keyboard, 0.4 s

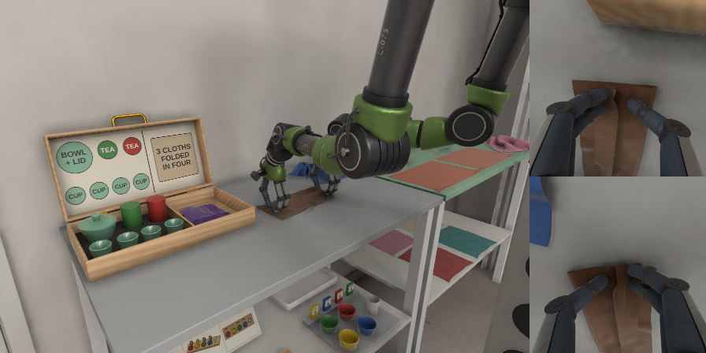R 199 421 1085, 1 100 -2, 61 -3 -79, 28, tips 0 -23 145, 12 22 147, -12 22 147. L 22 421 953, 1 100 -2, -63 3 78, 27, tips 0 22 145, 12 -22 147, -12 -22 147. Base. Camera 1290, 0 32 95, 100 1 0

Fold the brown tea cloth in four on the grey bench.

R> d1 f1 s1 z18 thumb 0 -13 0 index 0 12 -1 middle 0 12 0 L> d1 f1 s1 z19 thumb 0 13 0 index 0 -13 0 middle 0 -13 0
